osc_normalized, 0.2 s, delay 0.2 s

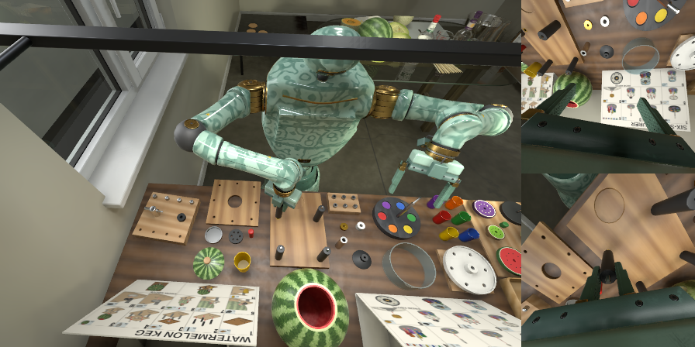R 436 -115 129, 0 0 -100, 48 88 0, 25. L 473 249 308, 48 -16 -86, 34 94 1, 110. Base. Camera 810 -176 877, -56 -2 -83, -5 100 1

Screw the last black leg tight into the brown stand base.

[-0.002, 0.003, -0.035, 0.000, 0.000, 0.000, 0.75, 0.000, 0.000, 0.000, 0.000, 0.000, 0.000, -1.00, 0.000, 0.000, 0.000]
